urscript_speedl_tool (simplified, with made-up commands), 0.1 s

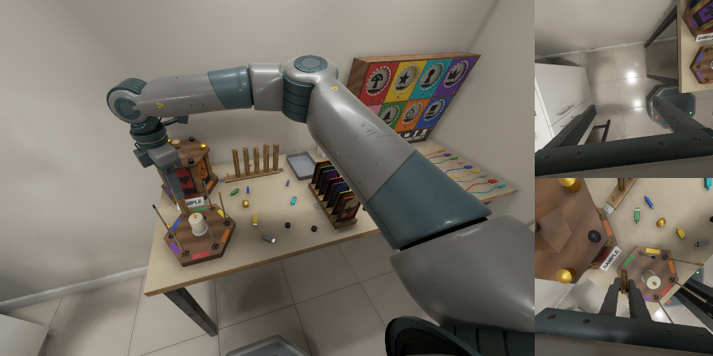R -259 397 377, 0 100 0, 72 0 -70, 19. L -624 232 157, 0 100 0, 96 0 28, 128. Base. Head -16 42. Camera 527, 0 67 74, 100 0 0

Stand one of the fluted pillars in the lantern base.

right: speedl(in_tool([-0.003, 0.002, 0.002, 0.00, 0.03, 0.00]), a=5)
right: rq_move(191)
left: speedl(in_tool([0.000, 0.000, 0.000, 0.00, 0.00, 0.00]), a=5)
left: rq_move(0)
set_base([0.000, 0.000, 0.00])
set_head([0.00, 0.00])
